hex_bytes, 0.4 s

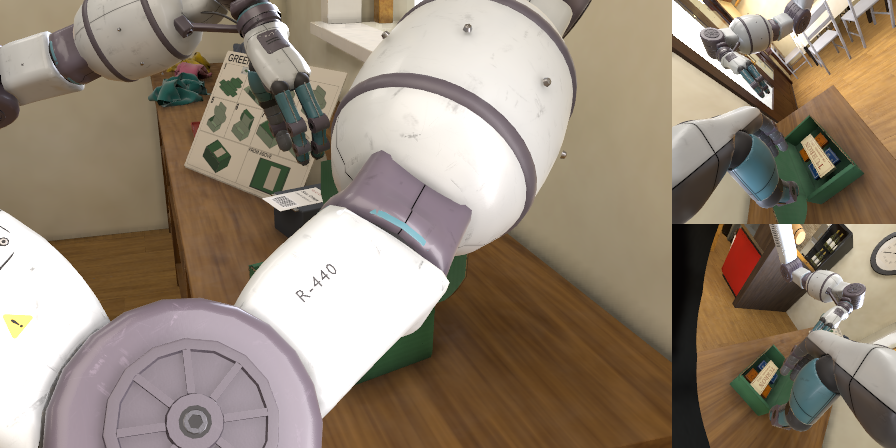R 82 257 714, 10 98 19, -69 -7 72, 56, tips 21 20 153, 30 96 155, 5 97 154. L -60 283 989, 21 98 5, -47 6 88, 55, tips 22 -20 153, 30 -96 154, 6 -96 155. Base. Camera 535, 0 38 93, 100 1 0

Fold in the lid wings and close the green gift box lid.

63E8F88D67F381056286D8008008008008008008008008006E784983283A800B7F878800800800800800800800800800800800800
